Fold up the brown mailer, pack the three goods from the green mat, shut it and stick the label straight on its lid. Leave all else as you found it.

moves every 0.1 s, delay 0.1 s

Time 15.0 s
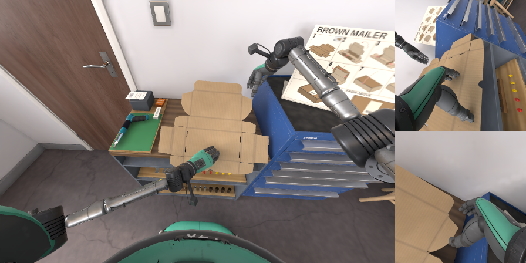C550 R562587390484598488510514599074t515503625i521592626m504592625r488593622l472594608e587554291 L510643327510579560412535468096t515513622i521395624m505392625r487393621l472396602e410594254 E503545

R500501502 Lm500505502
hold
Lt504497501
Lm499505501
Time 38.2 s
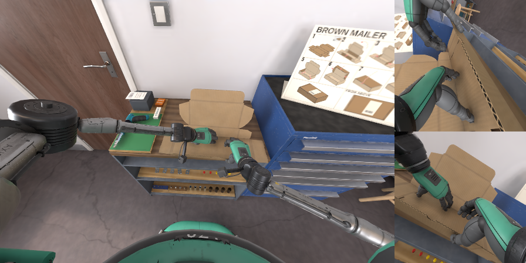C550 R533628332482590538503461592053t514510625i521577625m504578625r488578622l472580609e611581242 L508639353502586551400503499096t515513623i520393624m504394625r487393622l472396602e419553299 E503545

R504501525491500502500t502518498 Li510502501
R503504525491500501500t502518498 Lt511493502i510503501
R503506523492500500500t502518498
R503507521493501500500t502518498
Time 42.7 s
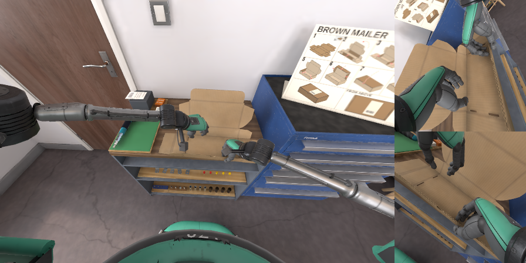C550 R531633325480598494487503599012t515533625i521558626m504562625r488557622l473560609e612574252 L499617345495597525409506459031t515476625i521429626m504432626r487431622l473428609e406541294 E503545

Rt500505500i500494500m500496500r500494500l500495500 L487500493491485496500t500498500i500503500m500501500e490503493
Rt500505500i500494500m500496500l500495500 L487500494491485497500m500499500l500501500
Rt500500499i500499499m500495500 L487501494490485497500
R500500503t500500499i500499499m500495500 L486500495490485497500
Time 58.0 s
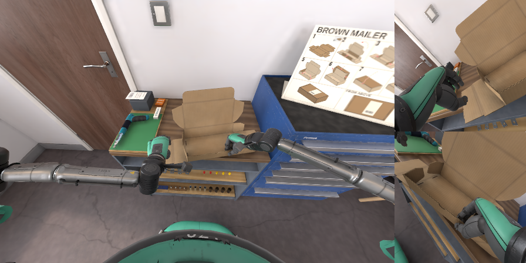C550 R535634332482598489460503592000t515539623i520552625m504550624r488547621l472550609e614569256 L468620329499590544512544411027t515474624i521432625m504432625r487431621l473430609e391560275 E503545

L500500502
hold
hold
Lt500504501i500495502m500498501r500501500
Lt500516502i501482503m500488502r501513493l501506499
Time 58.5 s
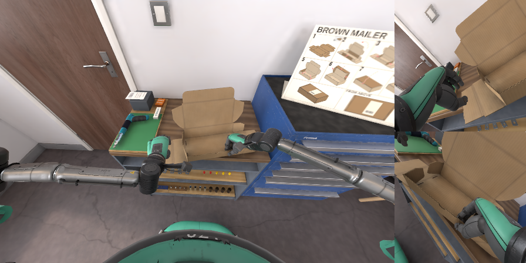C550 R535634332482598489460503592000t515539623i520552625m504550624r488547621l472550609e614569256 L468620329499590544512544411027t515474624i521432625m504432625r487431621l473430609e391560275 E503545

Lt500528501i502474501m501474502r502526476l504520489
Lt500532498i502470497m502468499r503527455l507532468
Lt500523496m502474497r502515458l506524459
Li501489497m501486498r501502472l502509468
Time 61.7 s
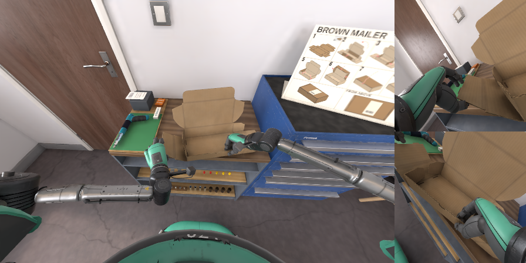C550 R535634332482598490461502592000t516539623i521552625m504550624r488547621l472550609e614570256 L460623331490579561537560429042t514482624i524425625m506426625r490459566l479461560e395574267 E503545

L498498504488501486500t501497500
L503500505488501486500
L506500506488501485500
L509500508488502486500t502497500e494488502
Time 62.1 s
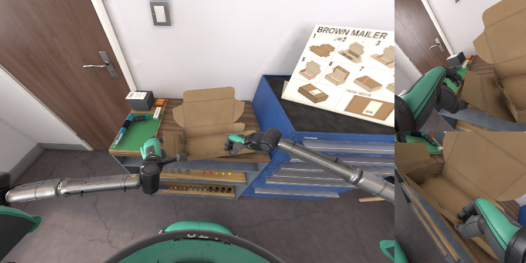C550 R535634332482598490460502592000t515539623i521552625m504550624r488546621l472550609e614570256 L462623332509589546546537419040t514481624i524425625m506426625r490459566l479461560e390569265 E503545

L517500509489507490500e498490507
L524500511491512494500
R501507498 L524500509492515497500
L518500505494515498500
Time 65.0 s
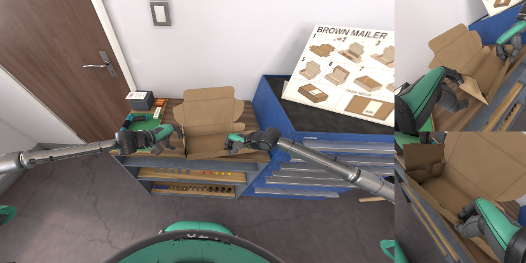C550 R535634333482598489460503592000t516539623i521552625m504550623r488546620l472550609e613570257 L477618336535592516454532417040t515481625i524426625m506426625r490459566l479461560e382553265 E503545

L503503502511516500500
L504504502512515499500
L505505502512514497500
L506506502512514496500
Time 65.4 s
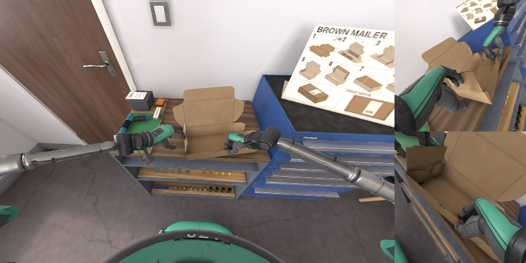C550 R535634333482598489460503592000t516539623i521552625m504550623r488546620l472550609e613570257 L479619337541588524438546437040t515481625i524426625m506426625r490459566l479461560e383555264 E503545

L507506503512514495500
L508507504511514496500
L507509505510514497500
L507511506508516498500
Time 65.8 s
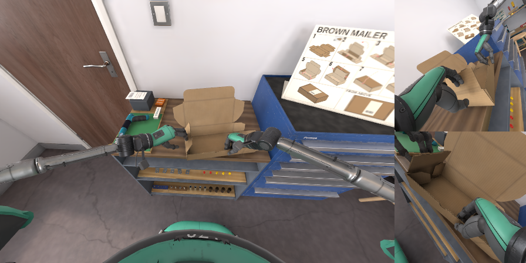C550 R535634333482598489460503592000t516538623i521552625m504550623r488546620l472550609e613570257 L482621338551581529430559460040t515481625i523426625m506426625r490459566l479461560e385561265 E503545

L507513507505518500500i501498501
L509512509502517504500
L511511508499515508500
L511510506497512513500
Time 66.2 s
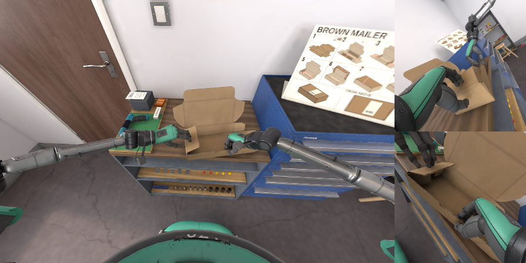C550 R535634333482598489460503592000t516538623i521552625m504550623r488546620l472550609e613570257 L485625341554582520420558482041t515481625i524425626m506426625r490459566l479461560e392560275 E503545

Rm500499500 L510510504496508516500
L508512503496503519500m501499500
L506514501496500521500i500501500
L503516501495498521500i500501499m501496503
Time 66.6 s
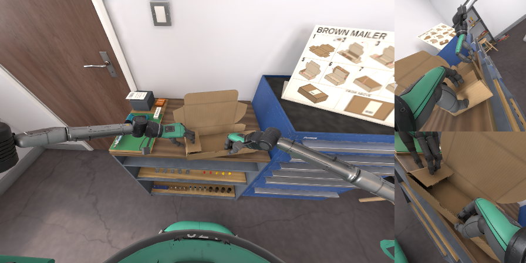C550 R536634333482598489461503592000t516539623i521552625m504550624r488546620l472550609e613570257 L488626342535593512408536486040t515481625i524424626m506429622r490459566l479461560e397548287 E503545

L499520500495498520500m501495504
L498523500497499515500i500502500
L497524500i499504501m500495505
L496525500498499506500m500494505
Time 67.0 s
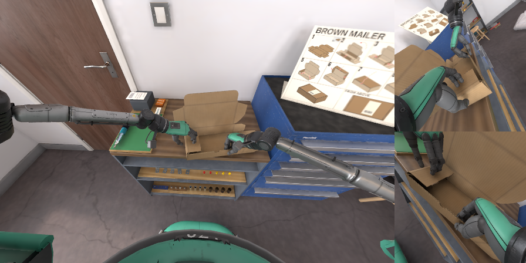C549 R535634334482598490460502592000t516539623i521552625m504550624r488546620l472550609e613570258 L488626343521597510404523484041t515481625i525423624m507428623r490459566l479461560e401538293 E503545

Li499505502m500493506
L497524500
L498519500498499505500i498507501m500493506
L499513501498500503500m500492505
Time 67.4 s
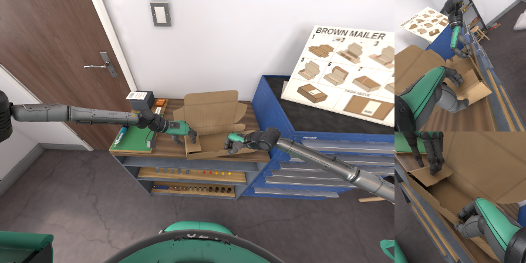C549 R535634334482598490460502592000t516539623i521552625m504550624r488546620l472550609e613570258 L487625342522597510404523484041t515481625i524423626m506427624r490459566l479461560e401538292 E503545

L499508501499500498500i498507500
L498504501501500493500i499507499m500491505
L497502500502500488500m500490504
L494500500502500485500m500496501
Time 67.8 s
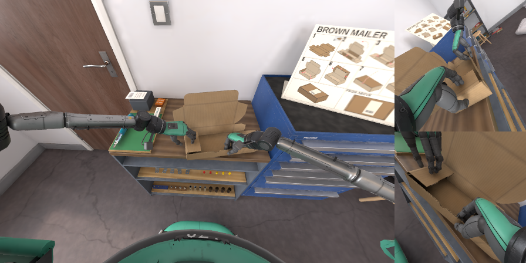C550 R535633333482598489460503592000t516539623i521552625m504550624r488546620l472550609e613570257 L487625341533594511407534486042t515481625i523428626m506419629r490459566l479461560e396546286 E503545

L492500500502500483500i500502499m500504498
L492501501503500483500i501501499m500506496
L495502502502500489500i501500500m500506497
Li501499500
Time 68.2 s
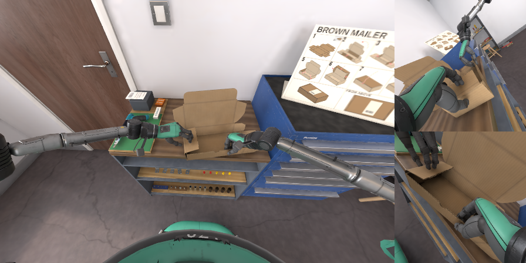C550 R535633333482598489460503592000t516539623i521552625m504550624r488546620l472550609e613570257 L485624341553584514417554488040t515481625i523429625m506424626r490459566l479461560e393557279 E503545

L500501502i500499500
Li500498500
hold
Li500499500
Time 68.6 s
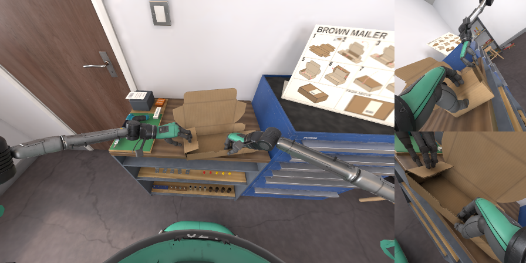C550 R535633333482598489460503592000t516539623i521552625m504550624r488546620l472550609e613570257 L485624341553584514417555488040t515481625i524427625m506425626r490459566l479461560e393557278 E503545

Li500499500
hold
L502503501499499503500i500499500
L503505501499499506500
L504506502499499508500m500501499
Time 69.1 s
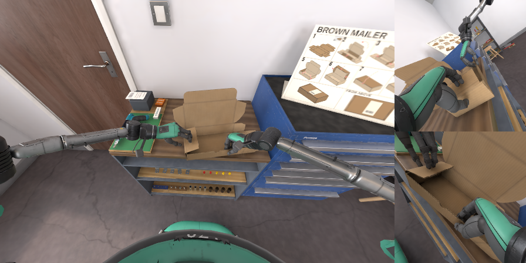C550 R535633333482598489460503592000t516539623i521552625m504550624r488546620l472550609e613570257 L485625341551585514416552487041t515481625i524425625m506425626r490459566l479461560e393556279 E503545

L503507502498500508500
L502508501498500508500
Rt499530485r500499500 L502509501499499508500
L502509501498499509500m499503500
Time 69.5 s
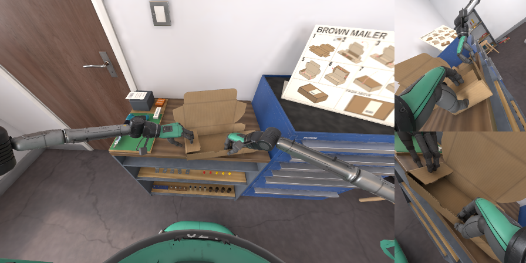C550 R535634333482598489460503592000t516539623i521552625m504550624r488546620l472550609e613570257 L486626342541590513411543486042t515481625i524424625m507424625r490459566l479461560e395552283 E503545

L501510501498499510500i499501500
L501510501498500511500m500503501
L501510501498500511500
L500509501498499511500i500501500m500503500
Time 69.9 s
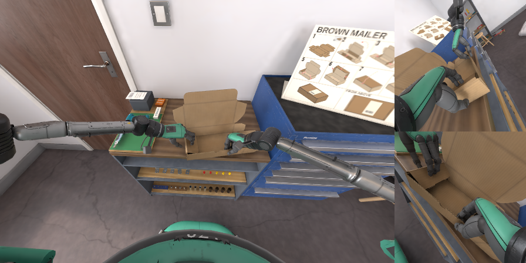C550 R535634333482598489460503592000t516539623i521552625m504550624r488546621l472550609e613570257 L486629342529595511406530485042t515481625i523425625m506425625r490459566l479461560e399545288 E503545

L499508501498499510500
L499507501i500502501m500504500
L498507501499500503500
hold
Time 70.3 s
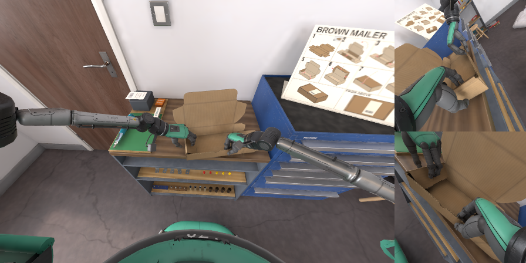C550 R535634333482598489460503592000t516539623i521552625m504550624r488546621l472550609e613570257 L486630342520598510404521483042t515481625i523425626m506425625r490459566l479461560e402540292 E503545

Li501502500
hold
Lt500496500i500503500m500502500
L498507500499500502500t500494500m500501500
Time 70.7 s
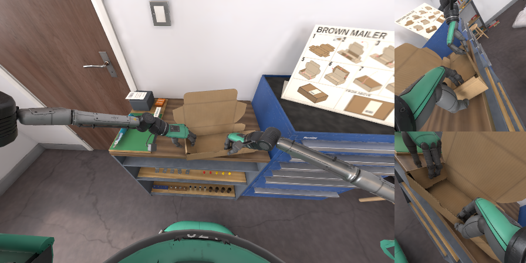C550 R535634333482598489460503592000t516539623i521552625m504550624r488546621l472550609e613570257 L486630342519598510404521484042t515481625i524425626m507425625r490459566l479461560e402540292 E503545

L498507500499500503500
L498508500498499503500t500495500m500501500
L498509501498499503500t500495500m500501500
L498509501499500503500t500495500
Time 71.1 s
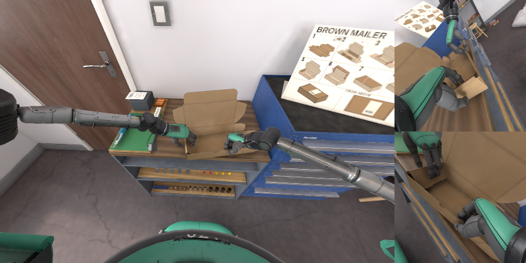C550 R535634333482598489460503592000t516539623i521552625m504550624r488546621l472550609e613570257 L486631342518598509403519483035t515474625i524425626m507424625r490459566l479461560e403539293 E503545

L498509500499500503500t499495500m500501500
L498509500499500504500t499496500i500503499
L498509500t500496500m500501500
L497510500499500503500t500495500i500502500m500501500
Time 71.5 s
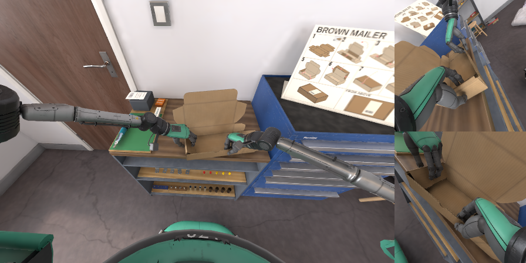C550 R535634333482598489460503592000t516539623i521552625m504550624r488546621l472550609e613570257 L487631342515598509403516483030t515469625i524424626m507423625r490459566l479461560e404538294 E503545

L497510500499500503500t500495500i499500500
L498510500499500504500t501494498i499504500m500504500
L498510501i499506499m499506499r500500498l500500499
L498510501499500503500l500500498
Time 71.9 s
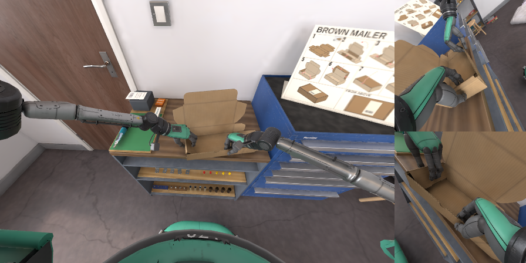C550 R535634333482598489460503592000t516539623i521552625m504550624r488546621l472550609e613570257 L487632342513599509403514483029t515466625i524423625m507422625r490459566l479461560e406537295 E503545

L497511501499500504500r500500498
L496511500i500505500m500505500l501500498
L496512500t501494498i500504500m500504500
hold
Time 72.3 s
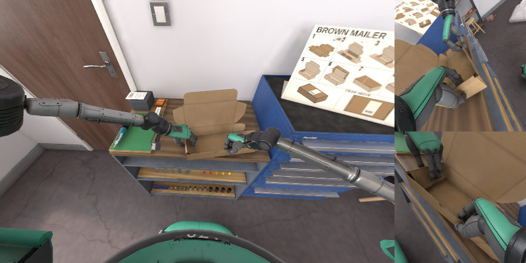C550 R535634333482598489460503592000t516539623i521552625m504550624r488546621l472550609e613570257 L487632342511599509402513483028t515466624i523423625m506422625r491460564l479461558e407536296 E503545

hold
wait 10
L496513500
L496515500498500501500
L496515499499500496500
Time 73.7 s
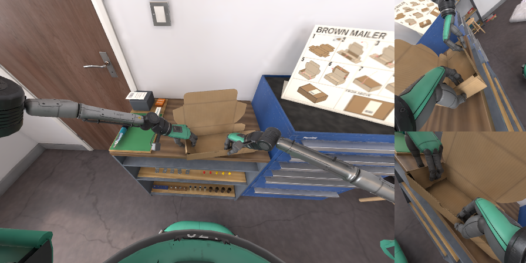C550 R535634333482598489460503592000t516539623i521552625m504550624r488546621l472550609e613570257 L486632342512599509402513483028t515465624i524423625m506422625r491460564l479461557e406537295 E503545

L495514499500500492500
L495513499500500489500
L496512499501500488500
L496510499501500488500
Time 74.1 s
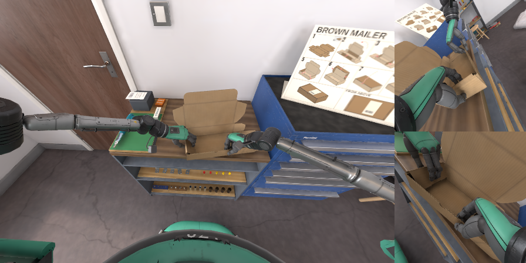C550 R535634333482598489460503592000t516539623i521552625m504550624r488546621l472550609e613570257 L486633342527596510405528483029t515465623i524422625m506421625r491460564l479461557e399550288 E503545

Rt498530485m500499500r500498499 L496509499501500488500
L497509499501500488500
L498508499500500490500
hold
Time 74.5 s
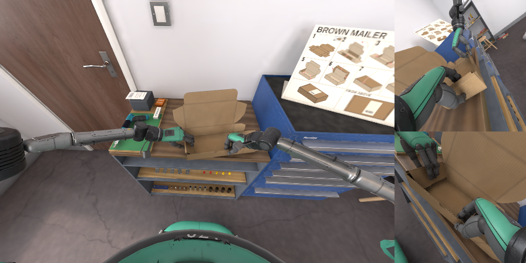C550 R535633333482598489460503592000t515539623i521552625m504550624r488546620l472550609e613570257 L485634342543589513412545485028t515465623i524422625m506421626r490459564l479461557e396559281 E503545

Rr501500500 L499506500499500498500
L500506500
hold
Rr500498499
